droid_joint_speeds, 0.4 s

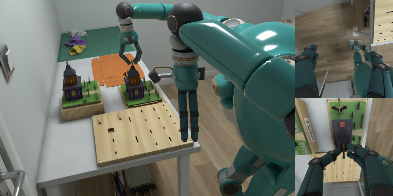R joints 98 79 -59 92 -80 103 22, 510 -332 190, -4 0 -100, -96 -27 4, 13, tips 0 -16 145, 12 14 146, -12 15 147. L joints 91 101 -34 127 -57 107 -32, 329 308 272, 0 0 -100, 0 -100 0, 126, tips 0 75 145, 12 -74 147, -12 -74 147. Torso joints 426. Base. Camera 392 857 631, 4 -88 -48, -100 -1 -7

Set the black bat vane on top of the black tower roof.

[0.14, 0.02, 0.06, -0.05, 0.07, 0.18, 0.00, 0.69, 0.000, -0.032, 0.000, 0.000, 0.034, 0.000, 0.000, 0.032, 0.000, 0.00, 0.00, 0.00, 0.00, 0.00, 0.00, 0.00, 0.00, 0.000, 0.000, 0.000, 0.000, 0.000, 0.000, 0.000, 0.000, 0.000, 0.000, 0.000, 0.000, 0.000]
